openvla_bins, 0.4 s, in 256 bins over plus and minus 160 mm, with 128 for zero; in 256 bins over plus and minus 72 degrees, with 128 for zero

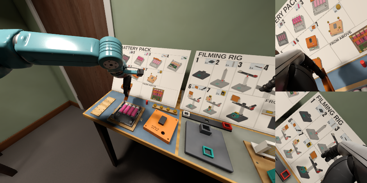R 419 23 261, 0 81 58, 20 -57 80, 96, tips 15 -12 123, 21 106 124, 4 106 125. L -49 -6 456, 0 81 58, -11 58 -81, 24, tips 15 -16 124, 16 -66 125, 7 -44 63. Base. Head 12 36. Camera 363, 0 -81 -58

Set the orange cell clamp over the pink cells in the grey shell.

128 128 128 128 128 128 255 128 128 128 128 128 128 128 128 128 131 149 113 128 82 95 23 128 128 128 128 128 128 128 128 128 128 128 128 128 128
